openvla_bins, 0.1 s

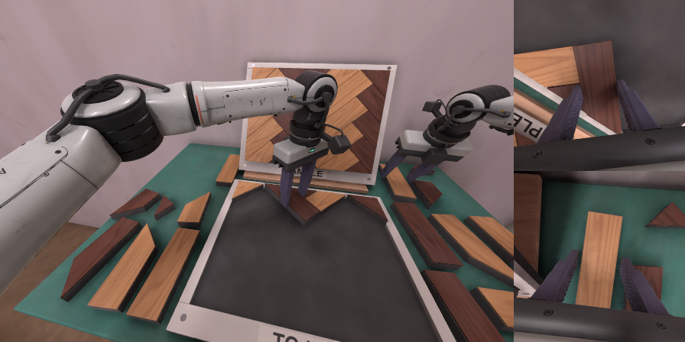R 449 14 547, 9 55 83, 96 17 -22, 65. L 98 67 457, 0 80 60, -83 33 -45, 53. Base. Camera 373, 0 -80 -60

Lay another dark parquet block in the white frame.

128 128 128 128 128 128 50 128 128 128 128 128 128 136 128 128 128
